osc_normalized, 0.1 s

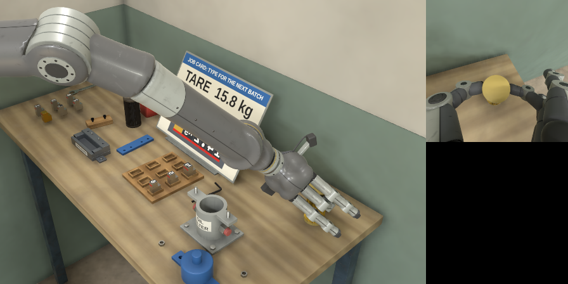R 772 -529 83, 68 -32 -66, -42 -91 0, 44, tips 0 -36 160, 30 103 173, 0 30 160, -30 102 173. Base. Camera -11 -1001 818, 56 61 -56, 74 -68 0

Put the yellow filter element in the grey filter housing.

[0.002, -0.001, 0.000, 0.000, 0.000, 0.000, 0.63, 0.000, 0.000, 0.000, 0.000, -0.018, 0.008, 0.000, 0.000, 0.000, 0.000, 0.000, 0.000, 0.000, 0.000, 0.000]
